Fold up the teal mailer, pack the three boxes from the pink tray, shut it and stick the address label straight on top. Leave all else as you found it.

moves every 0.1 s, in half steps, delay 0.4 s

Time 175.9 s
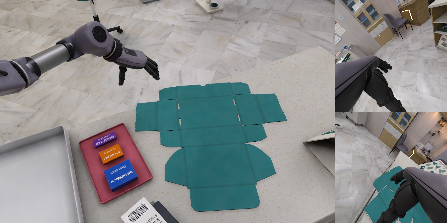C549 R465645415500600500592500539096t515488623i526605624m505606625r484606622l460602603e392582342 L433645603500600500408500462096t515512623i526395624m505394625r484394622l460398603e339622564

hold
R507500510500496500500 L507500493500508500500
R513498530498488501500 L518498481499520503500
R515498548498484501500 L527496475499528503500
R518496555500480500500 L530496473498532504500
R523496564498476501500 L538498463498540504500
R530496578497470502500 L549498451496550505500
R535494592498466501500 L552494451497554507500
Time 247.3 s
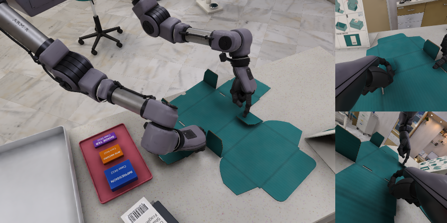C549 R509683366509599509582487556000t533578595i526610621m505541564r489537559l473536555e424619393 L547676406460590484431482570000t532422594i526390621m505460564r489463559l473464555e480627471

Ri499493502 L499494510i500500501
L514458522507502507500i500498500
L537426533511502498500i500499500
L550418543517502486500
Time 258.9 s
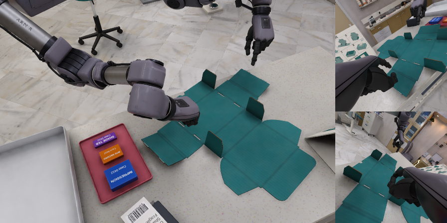C549 R502654369504600505579494561000t533578595i526610621m505541564r489537559l473536555e424622401 L569654454482598501482496598010t529450618i526392623m505458593r490466577l474468565e501617503

Lm500496500r499493498l499493497
Rt500498502m500499501 Lr500497499
Rt499484516i500499501m500497511r500498505l500499501
Rt494458529i500497502m500510540r501499527l501496515
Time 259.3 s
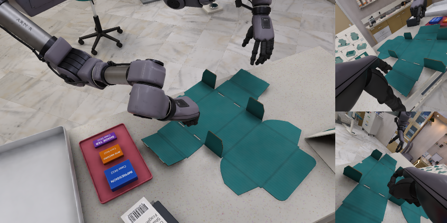C549 R502654369504600505579494561000t533578595i526610621m505541564r489537559l473536555e424622401 L569654454482598501482496598096t515511624i526397625m505396625r484397623l461403606e501617503

Rt489432528i499494504m500542557r499521555l499507541
Rt485428512m500565545r496556555l492541551
Rt488451500i500498501m500554519r495568532l486568530
Rt493475495m500528502l489553507
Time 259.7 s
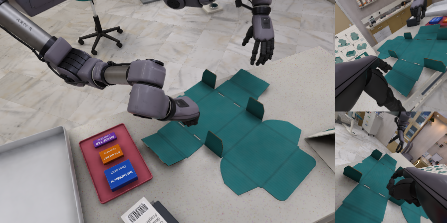C549 R502654369504600505579494561000t532569605i526610622m505538572r489536563l473535556e424622401 L569654454482598501482496598096t515512623i526396625m505394625r484394622l461400604e501617503

Rm500510499r498519498
Ri500501500m500504500r499507498l499507497
R488500493498504501500t499506501i499494501m500496500r500499499l503487504 L489500495495508496500t500498501i500502501m500503500r500503500l504516505
R456500477497516502500t499511501i499490501m500491500r500495500l503485504 L462500479487522487500t500494501i499506500m500506500r501506500l504520505
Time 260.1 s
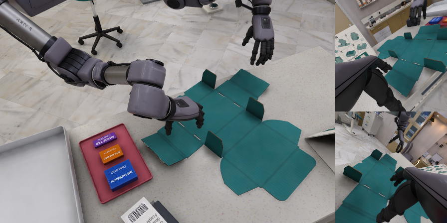C549 R502654369504600505579494561094t517493625i526604625m505600626r485594624l464586609e424622401 L569654454482598501482496598096t515512623i526396625m505394625r484394622l461400604e501617503

R426502461498526504500t500513501i499488500m500489500r501491500 L436502468478536478500t500491501i499509500m500509500r501509500l504519504
R412504455498530504500t500511500i499490500m500489500r501490500 L422502466474542476500t500489501i499509500m500510500r501510500l503512501
R415504456496528505500t500510500i499490500m500490500r501490500 L426500465474540476500t500489501i499509500m500511500r501510500l502510500
R421502457496528505500i499494500m500489500r501490500 L433498465473540474500i499510500m500511500r501510500l501505500
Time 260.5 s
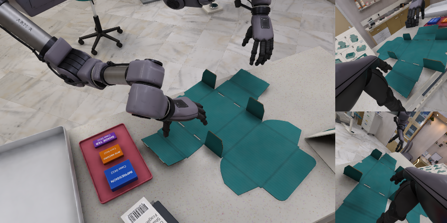C549 R498654367504600503582495557090t515495624i525599626m505601625r484602622l464587609e421625402 L567654452486599498489500599096t515510624i525400626m505397625r484397622l464414609e499619506

R432502463498524504500t500506500i500495500m500495500r501490500 L432500466473542474500t500496499i499510500m500511500r501510500l501504500
R462502479499514503500i500496500m500495500r500495500 L429502466474542476500t500494499i499510500m500510500r501511500l501503500
Rt500507500i500496500m500499500r500497500 L431502464473542474500t500492499i499510500m500510500r501511500
Rt500500501i500499500 L433500465474540476500t500491500i499511500m500511500r501511500
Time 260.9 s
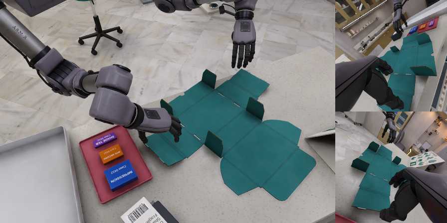C549 R480654357501600500593499537064t515508624i524586625m505587625r485589622l464583609e408634400 L551654443502598481522518596070t515497625i524413626m505410625r485410622l467428609e490626514

R503498501t500499500m500499500 L433500465474542476500t500490500m500511500r501511500
Rt500498500r500499500 L432502466476542475500t500489500i499506500m500505500r500505500
L433504465476540475500t500489500i500504500m500505500r500504500
L432502463474540476500t500495499i500505499
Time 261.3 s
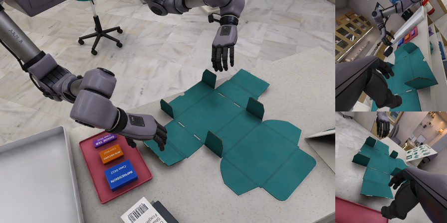C549 R475654354500600500595500531055t515513624i524582625m505583625r486584622l464583609e404636399 L538654436511592464550526582052t515490624i523424626m505422625r487423622l467431609e484630517

L433502465474542476500t499500500i500501500m500501500r500501500
L432502463473544474500t500499500m500501500r500501500
L444502470478536478500t500495499i500502499m500502499
L470500484488518489500t501484496i499508497m500505498
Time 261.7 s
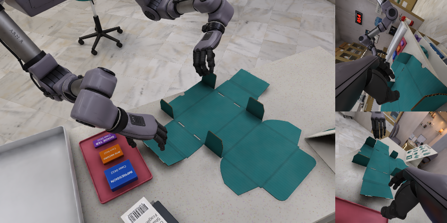C549 R475654354500600500595500531057t515511624i524583625m505583625r486583622l464583609e404636399 L524654428514582444577527558031t515477625i522432626m505431625r487431622l467431609e477635516

L492500496t500499500i500499500m500500501
Lt500499500i500500501m500500501
Lt499507502i500495502m500498501
B500500503
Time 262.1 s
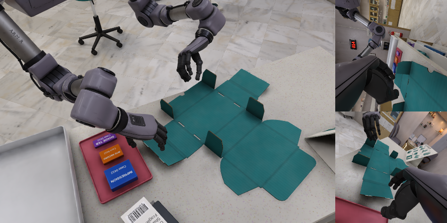C549 R475654354500600500595500532057t515511624i524583625m505582625r486583622l464583609e404636399 L511654420509568427593520530020t515470623i522436624m505434624r487432622l467431609e470639509

Lt500503501i500498500 B502498513
B504497529
B507495545
B509494557
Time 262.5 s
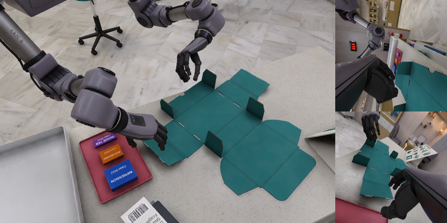C549 R475654354500600500595500532057t515511624i524583625m505582625r486583622l464583609e404636399 L511654420509568427593520530023t515472624i522434626m505433625r487432622l467431609e470639509

B510493566
B510493568
B510493565
B509494557
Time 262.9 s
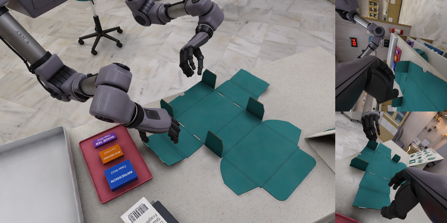C549 R489654362500600500590500543057t515511624i524583625m505582625r486583622l464583609e413636398 L516654432518568429589520541026t515474624i522433625m505433626r487432622l467431609e465639515

B507495546
B504497531
B502499514
hold
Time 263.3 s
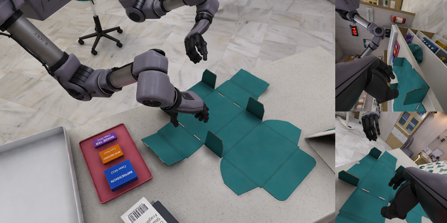C549 R509654378500600500580500560057t515511624i524583625m505582625r486583622l464583609e428635398 L522654451531568434579520557026t515474624i522433625m505433626r487432622l467431609e456639523

hold
hold
hold
hold
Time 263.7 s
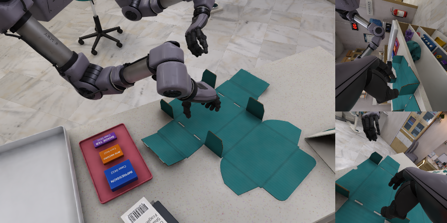C549 R514654383500600500577500564057t515511624i524583625m505582625r486583622l464583609e432635399 L523654458535568436576520562026t515474624i522433625m505433626r487432622l467431609e452639525

hold
R498534497 L490530485486502483500
R497568495 L482560469472504468500
R493586497 L481572464469504468500
R499580498 L495560467476502475500
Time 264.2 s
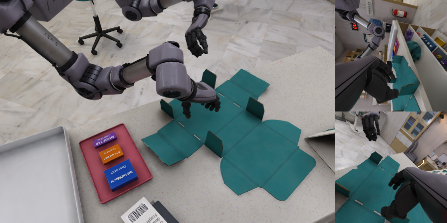C549 R514654383500600500577500564057t515511624i524583625m505582625r486583622l464583609e432636399 L523654457535568436576520562026t515474624i522433625m505433626r487432622l467431609e452639525

R506570501499502498500 L514552471487502484500
R504556502 L524542472
R501542502 L525538469
R500528500 L523536473t500498500i500502500m500502500r500502500l500502500
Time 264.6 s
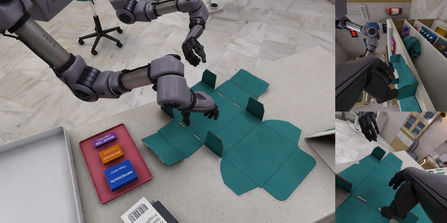C549 R513666382500600500577500564057t515511624i524583625m505582625r486583622l464583609e428637399 L521663452543551425580516557026t515474624i522433625m505433626r487432622l467431609e445642523

R499514498 L515522483t500495500i500505500m500505500r500505500l501505500
R497512499i500499500 L506508494t500495500m500505500r500505500l501505500
R496512501 Lt500495500i500505500m500506500r500505500l501505500
Rt498502500 Lt500496500i500505500m500506500r500505500l501505500
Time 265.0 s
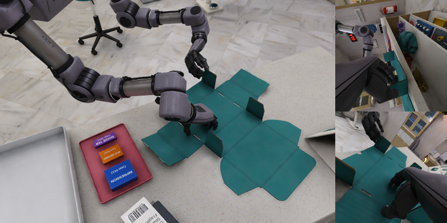C549 R514678383500600500577500564057t515511624i524583625m505582625r486583622l464583609e425639399 L525672445545543422582514556026t515474624i522433625m505433626r487432622l467431609e448642515

Lt500496500i500505500m500506500r500505500l501505500
Lt500496500i499505500m500506500r500505500l501505500
Lt500496500i499505500m500506500r500505500l501505500
Rt497502500m500501501 L498500501t500495500i499506500m500505500r500506500l501505500
